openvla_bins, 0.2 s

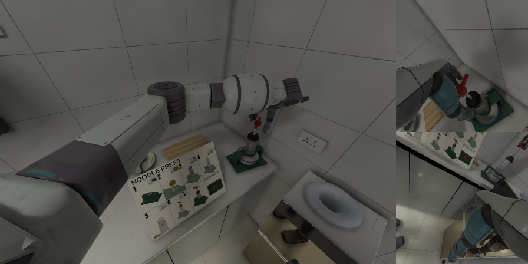R 353 555 474, 0 79 62, -29 -59 75, 119, tips 21 -14 152, 30 130 154, 6 130 154. L 331 -47 763, 0 78 62, 23 61 -76, 84, tips 21 -9 153, 29 -118 155, 5 -108 155. Base. Head 18 38. Camera 755, 0 -78 -62

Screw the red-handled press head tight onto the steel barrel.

128 128 128 128 128 128 255 128 128 128 128 128 128 128 128 128 123 125 131 128 124 125 148 128 123 128 129 128 128 128 134 128 128 128 128 128 128
